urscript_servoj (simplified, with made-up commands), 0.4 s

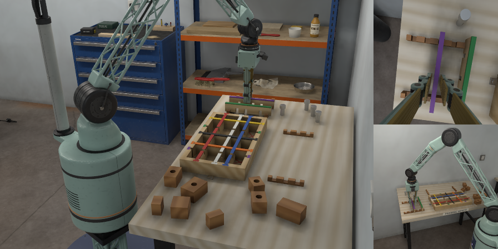R joints 16 34 105 0 41 49, 748 -202 896, 0 0 -100, -90 -43 0, 24. Torso joints 21. Base. Camera -787 -1360 1682, 62 65 -44, 71 -71 -4
servoj([0.2744, 0.6010, 1.8241, 0.0008, 0.7212, 0.8558])
rq_move(220)
set_torso([0.021])
set_base([0.000, 0.000, 0.0000])

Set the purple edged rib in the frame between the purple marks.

servoj([0.2745, 0.6023, 1.8244, 0.0008, 0.7198, 0.8558])
rq_move(255)
set_base([0.000, 0.000, -0.0003])
